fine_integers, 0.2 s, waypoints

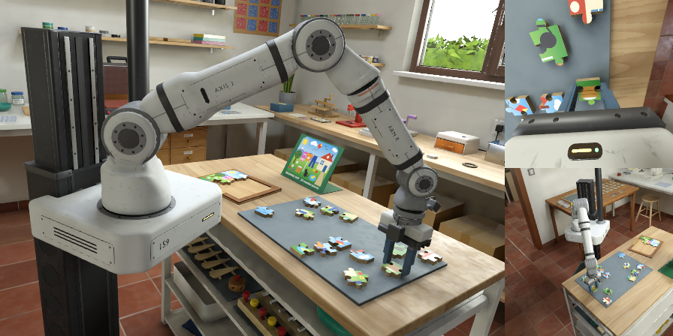R 587 314 28, 0 0 -100, 88 -47 0, 43. Base. Camera 617 -569 507, -42 85 -31, 88 47 8
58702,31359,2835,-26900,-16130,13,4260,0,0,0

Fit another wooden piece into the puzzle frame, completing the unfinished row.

58717,31366,3183,-26899,-16130,6,3263,14,2,1
